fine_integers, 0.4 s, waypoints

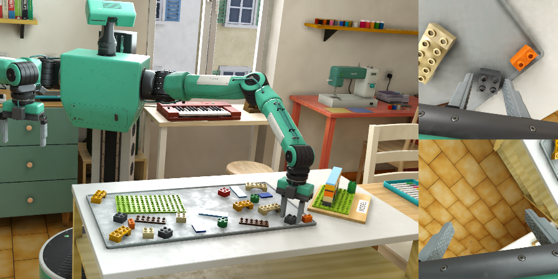R 634 -86 999, 0 1 -100, 0 100 1, 110. L 539 771 811, 1 0 -100, 44 90 0, 46. Base. Camera 2073 570 1514, -95 -6 -29, -9 99 9
63374,-8635,99913,11,31382,79,11000,53934,77090,81076,7159,30509,19,4555,0,0,0

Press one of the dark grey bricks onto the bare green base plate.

63341,-8655,99957,11,31379,84,11000,53888,77148,80599,7139,30507,31,4555,-7,2,-2
